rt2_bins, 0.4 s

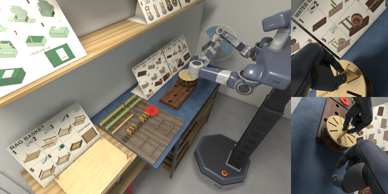R 475 -305 208, 0 1 -100, 27 96 1, 6, tips 15 32 124, 16 62 125, 6 44 74, -10 40 66, -22 39 59. L 517 -133 182, 5 -2 -100, -95 29 -5, 0, tips 15 -40 124, 16 -56 125, 7 -44 69, -10 -41 61, -21 -40 55. Base. Camera 80 1133 990, 46 -58 -67, -80 -60 -2

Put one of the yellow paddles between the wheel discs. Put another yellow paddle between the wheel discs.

0 128 128 128 128 128 128 239 128 128 128 128 128 128 128 128 128 128 128 128 128 128 128 129 128 123 128 128 127 255 128 128 128 128 128 128 128 128 128 128 128 128 128 128 128 128 128 128
